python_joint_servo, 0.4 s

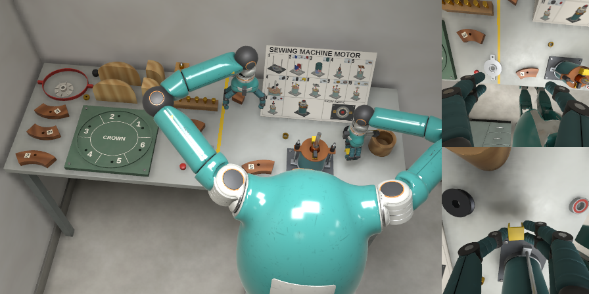R joints 85 66 -81 117 83 -75 -121, 411 -190 66, 0 1 -100, -98 -20 0, 22, tips 0 -19 145, 12 20 146, -12 20 146. L joints 110 77 -71 113 -69 97 -26, 413 218 305, 0 1 -100, 3 -100 -1, 101, tips 0 60 145, 12 -58 147, -12 -58 147. Torso joints 460. Base. Camera -605 172 1668, 52 7 -85, 11 -99 -1
right.servo_j([1.486, 1.145, -1.413, 2.040, 1.443, -1.308, -2.112])
right.gripper.move(0.022)
right.move_thumb(0.000, -0.019, 0.145)
right.move_index(0.012, 0.020, 0.146)
right.move_middle(-0.012, 0.020, 0.146)
left.servo_j([1.920, 1.340, -1.246, 1.971, -1.196, 1.685, -0.452])
left.gripper.move(0.101)
left.move_thumb(0.000, 0.060, 0.145)
left.move_index(0.012, -0.058, 0.147)
left.move_middle(-0.012, -0.058, 0.147)
torso.move(0.460)
base.move(0.000, 0.000, 0.000)

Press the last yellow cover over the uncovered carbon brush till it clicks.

right.servo_j([1.625, 1.236, -1.336, 2.273, 1.598, -1.415, -1.491])
right.gripper.move(0.007)
right.move_thumb(0.000, -0.013, 0.143)
right.move_index(0.012, 0.017, 0.145)
right.move_middle(-0.012, 0.015, 0.145)
left.servo_j([1.950, 1.347, -1.278, 1.973, -1.187, 1.672, -0.457])
left.gripper.move(0.075)
left.move_thumb(0.000, 0.050, 0.146)
left.move_index(0.012, -0.039, 0.141)
left.move_middle(-0.012, -0.041, 0.142)
torso.move(0.459)
